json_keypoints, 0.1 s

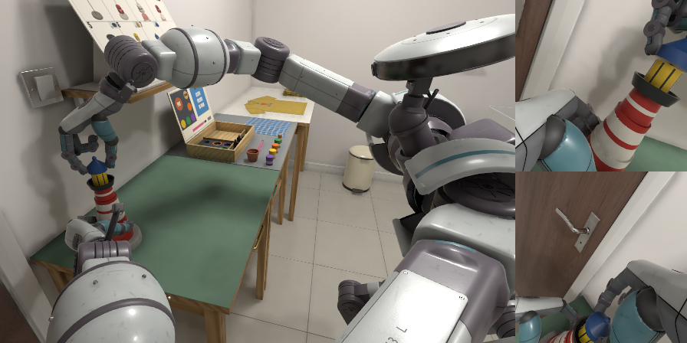R 851 151 1046, -1 -1 -100, 88 47 -1, 17, tips 12 34 153, 31 86 154, 9 55 87. L 850 161 870, 15 -85 -50, -99 -17 -2, 65, tips 25 -15 153, 31 -98 154, 6 -102 154. Base. Camera 358 620 1359, 19 -85 -49, -97 -23 3
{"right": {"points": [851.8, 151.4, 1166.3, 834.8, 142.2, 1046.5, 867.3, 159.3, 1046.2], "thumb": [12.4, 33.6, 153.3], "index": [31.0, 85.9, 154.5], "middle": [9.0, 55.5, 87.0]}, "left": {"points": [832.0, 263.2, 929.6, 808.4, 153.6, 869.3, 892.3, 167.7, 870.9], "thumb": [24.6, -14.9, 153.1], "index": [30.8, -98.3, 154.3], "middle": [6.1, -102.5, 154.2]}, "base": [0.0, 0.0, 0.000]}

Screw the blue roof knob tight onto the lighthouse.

{"right": {"points": [853.5, 152.5, 1164.8, 841.7, 145.9, 1045.0, 863.2, 157.2, 1044.7], "thumb": [26.4, 48.6, 149.3], "index": [24.0, 72.9, 151.5], "middle": [9.0, 55.4, 86.1]}, "left": {"points": [833.0, 262.8, 918.6, 815.8, 154.6, 858.3, 885.2, 166.5, 858.3], "thumb": [23.3, -43.0, 149.0], "index": [29.1, -79.7, 151.3], "middle": [5.6, -92.5, 153.0]}}
